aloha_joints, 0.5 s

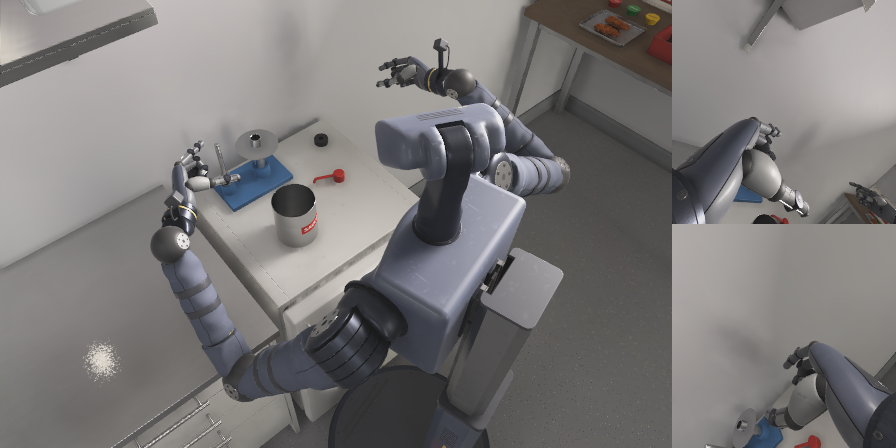R joints -29 51 53 129 55 -52 99, 464 -474 364, 81 50 -31, 49 -86 -12, 43, tips 15 7 124, 16 86 125, 6 44 75, -10 40 66, -21 39 60. L joints 34 15 -8 110 75 -60 48, 550 39 422, -10 -99 -14, -97 13 -20, 72, tips 15 12 123, 16 -105 124, 6 -44 74, -10 -40 67, -21 -39 59. Torso joints 790. Base. Camera -149 509 1220, 39 -48 -79, -80 -60 -3
[0.601, 0.268, -0.144, 1.912, 1.311, -1.046, 0.831, 0.75, 0.015, 0.012, 0.123, 0.016, -0.105, 0.124, 0.006, -0.044, 0.074, -0.010, -0.040, 0.067, -0.021, -0.039, 0.059, -0.514, 0.889, 0.924, 2.243, 0.957, -0.913, 1.722, 0.45, 0.015, 0.007, 0.124, 0.016, 0.086, 0.125, 0.006, 0.044, 0.075, -0.010, 0.040, 0.066, -0.021, 0.039, 0.060, 0.790, 0.000, 0.000, 0.000]

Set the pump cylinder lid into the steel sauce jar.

[0.603, 0.268, -0.143, 1.911, 1.313, -1.046, 0.831, 0.75, 0.015, 0.012, 0.123, 0.016, -0.106, 0.124, 0.006, -0.043, 0.075, -0.010, -0.040, 0.067, -0.021, -0.039, 0.059, -0.176, 1.075, 0.292, 2.090, 0.608, -0.808, 1.942, 0.45, 0.015, 0.007, 0.124, 0.016, 0.086, 0.125, 0.006, 0.044, 0.074, -0.010, 0.040, 0.067, -0.021, 0.039, 0.059, 0.789, 0.000, 0.000, 0.000]
